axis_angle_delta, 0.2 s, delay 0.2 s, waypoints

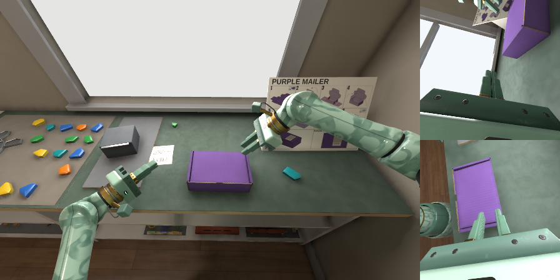R 522 -123 922, 1 58 -82, 100 -3 0, 24. L 460 186 909, 75 -66 -1, -1 0 -100, 0. Base. Head 0 46. Camera 162 0 1337, 69 0 -72, 0 -100 0

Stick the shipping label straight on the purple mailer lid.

right position: 0.0 0.0 0.0; gripper: 2.5
left position: -1.0 -12.7 0.0; rotation: 0.00 -0.16 -0.99 0.6; gripper: 0.0
base: 0.0 0.0 0.0
